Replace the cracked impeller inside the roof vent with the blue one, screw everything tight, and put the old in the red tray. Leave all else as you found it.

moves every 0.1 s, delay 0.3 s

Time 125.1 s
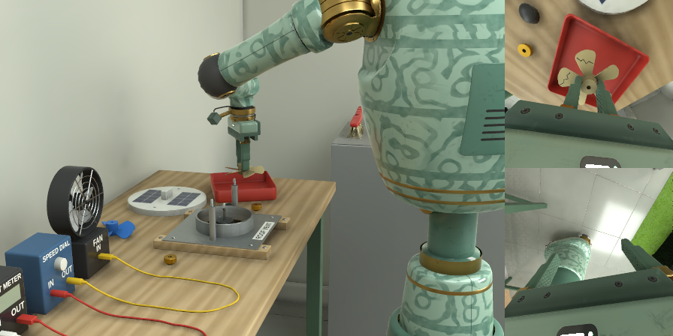C515 R650637692500600501597499525110e654586619 L492615681500600500467500594026e481544612

L500520500
L500517500
L500515499
L500513500
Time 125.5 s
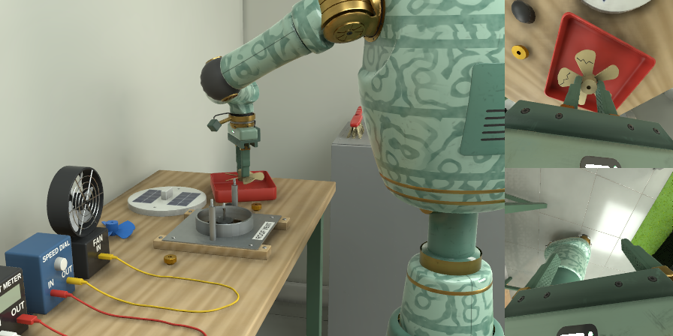C515 R650637692500600501597499525110e654586619 L492620681500600500467500594026e483546612

L501510500
L500507499
hold
L500501500
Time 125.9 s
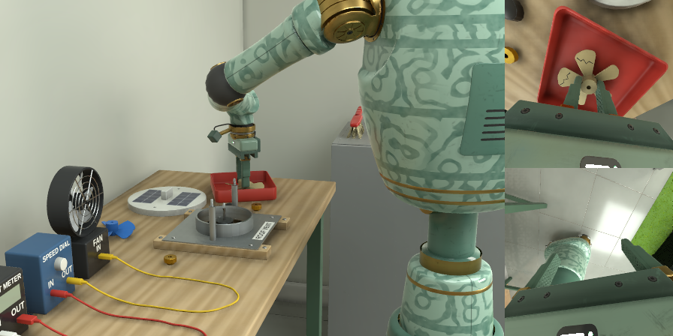C515 R650637692500600501597499525110e654586619 L492627681500600500467500594026e485549613

hold
hold
L500501500500500500516
hold
hold
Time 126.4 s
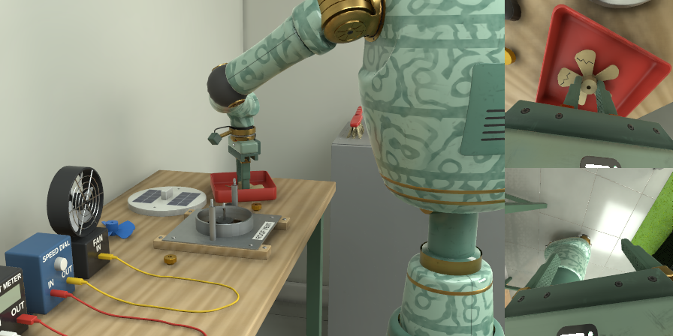C515 R650637692500600501597499525110e654586619 L492628681500600500467500594026e486550613

hold
L500494499
L500483499
L494479494
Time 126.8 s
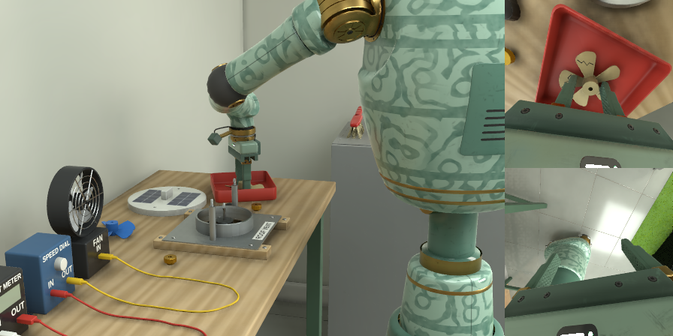C515 R650637692500600501597499525110e654586619 L492628681500600500467500595042e486550613

L483485483500501500500
L474491473
L467494467500501500500
L463495464500501500500
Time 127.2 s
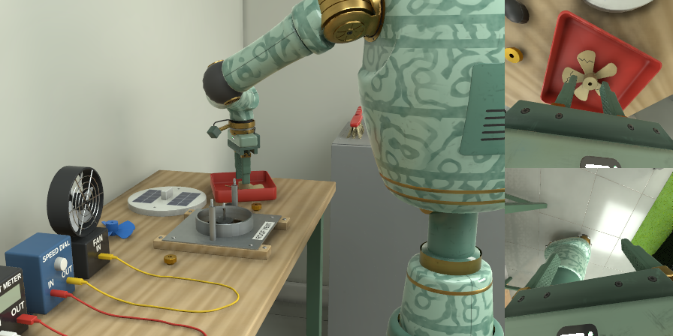C515 R650638692500600501597500525110e654586619 L490622679500600500467500595042e481547609

L463497463500501500500
L463498462
L463498462499501500500
L462497463499502500500
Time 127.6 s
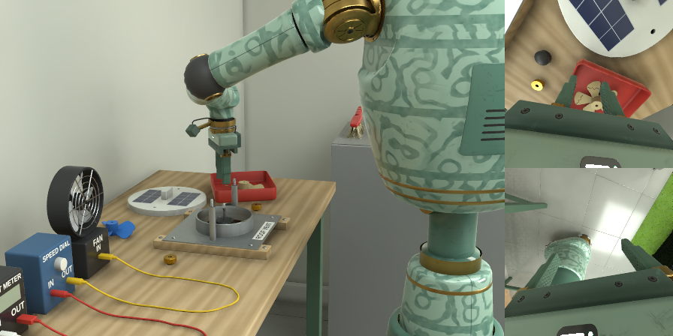C515 R650637692500600501597499525110e654586619 L475619665500600501469499595042e472541594

L463498463
L463498462500501500500
L463499462
L462499463500501500500
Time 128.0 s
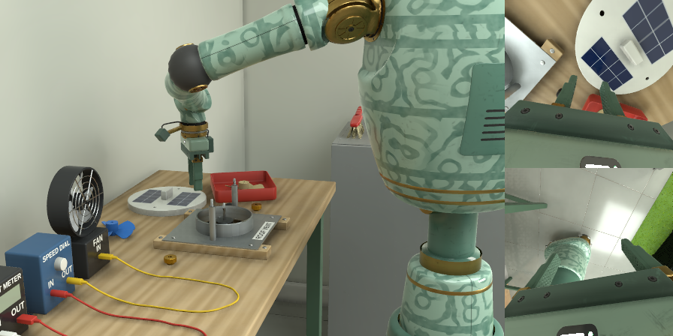C515 R650637692500600501597499525110e654586619 L460619650500600500471500596042e469536584

L462498463500501500500
L463498463500501500500
L463498463500501500500
L464499464500501500500
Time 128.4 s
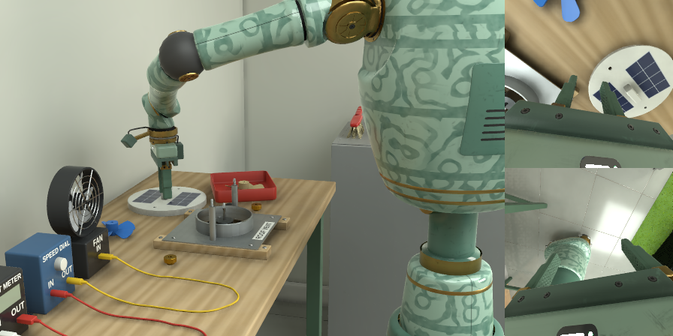C515 R650637692500600501597499525110e654586619 L444618634500600500472500596042e466529574

L467499466500502500500
L473499473
L482501482
L491503490
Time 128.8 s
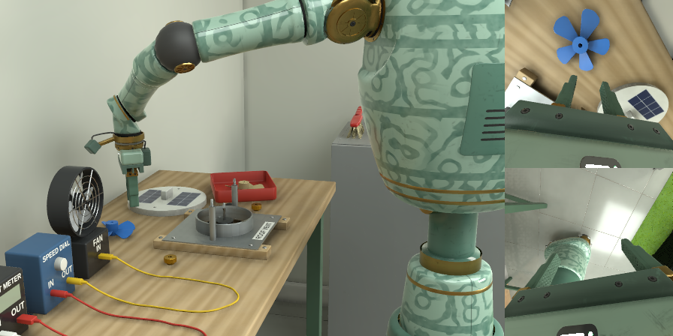C515 R650637692500600501597499525110e654586619 L426618616500600500474500597042e465525568

L497502495499501501500
L499500499
L500499500
hold
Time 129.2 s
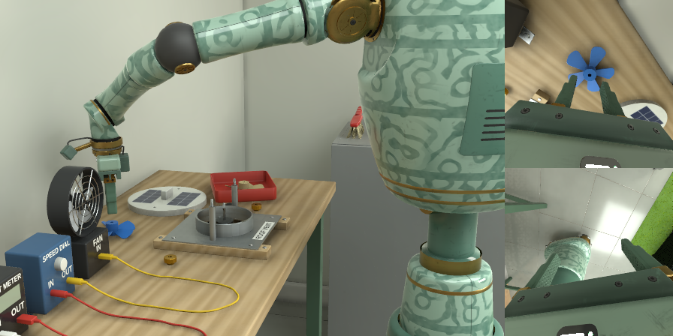C515 R650637692500600501597499525110e654586619 L419618609501600500475500597042e465526568

hold
L500510501500479500500
L500519502500458500500
L501521502500451500500
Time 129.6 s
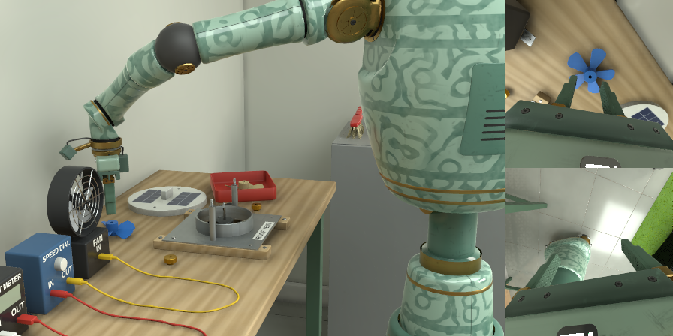C515 R650637692500600501597499525110e654586619 L419618609500600500476500597042e465526568

L501517501500450500500
L500513501500450500500e502507509
L500509500500454501500
L500504500500472501500
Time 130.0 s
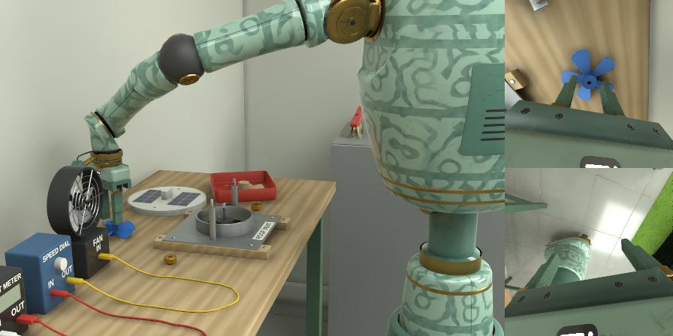C515 R650637692500600501597499525110e654586619 L419626609500600500426500567042e467531571

L500500500500491500500
hold
hold
L501500500500500500460
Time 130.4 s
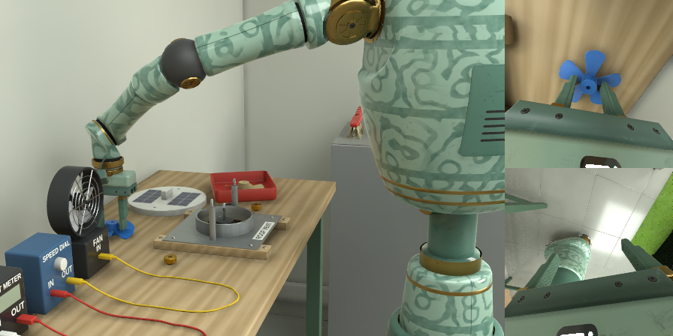C515 R650637692500600501597499525110e654587619 L419629609500600500402500519042e467533574

L501500499500500500460
L500500499500500500467
hold
L501498500
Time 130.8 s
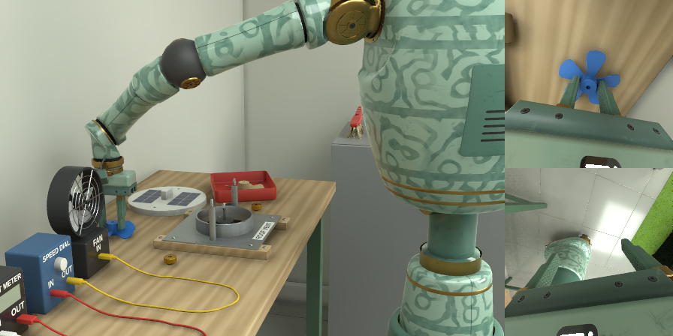C515 R650637692500600501597499525110e654587619 L419629609500600500402500519027e467533574

L505488500
L511478499
L525474497
L539474495500501499500
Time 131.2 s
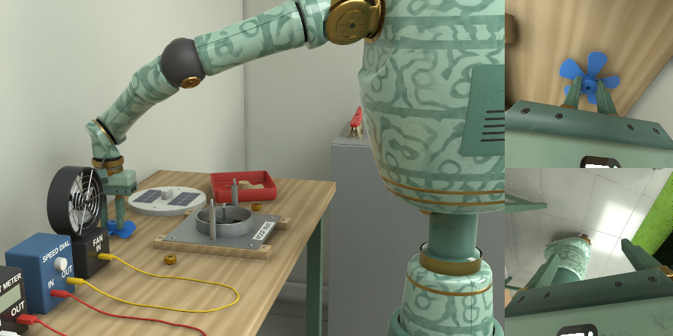C515 R650637692500600501597499525110e654587619 L419628609500600500402500519026e467533573

L547476494500502499500
L550479494500502499500
L551481494500502499500
L551482494500502499500
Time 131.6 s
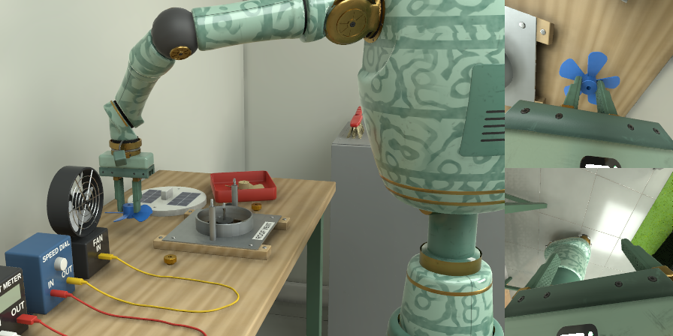C515 R650637692500600501597499525110e654587619 L431617608499600500402499520026e465519564

L551484494500502499500
L552485494500502499500
L552487495
L550490495500502499500
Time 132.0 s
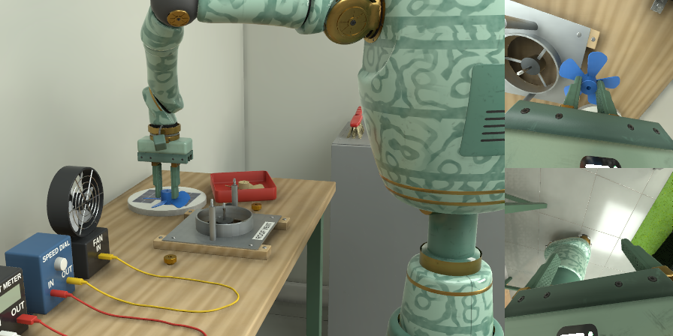C515 R650637692500600501597499525110e654587619 L453609606499600500403499523026e466504557

L542496496
L533503496500502499500
L519509498
L507511499
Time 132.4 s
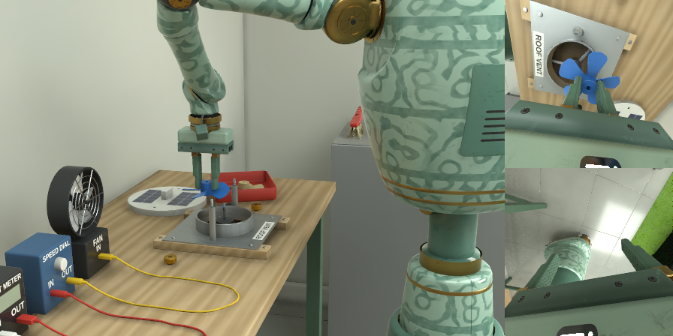C515 R650637692500600501597499525110e654587619 L477604603499600501403499526026e467496555

L501507500500501500500
L500502500
hold
hold
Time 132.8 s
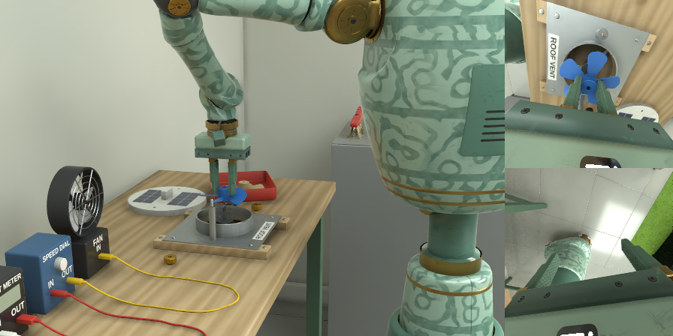C515 R650637692500600501597499525110e654587619 L482608603500600501404500527026e467500556

hold
L499501500
L499502500
L500503500499500500500
L500504500
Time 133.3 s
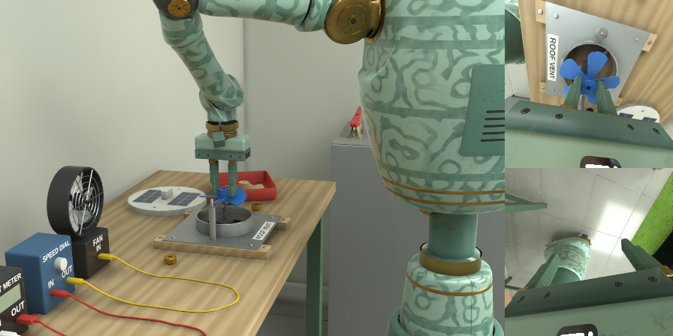C515 R650637692500600501597499525110e654587619 L482608603500600501404500528026e467500556

L500504500
L500503499
hold
hold
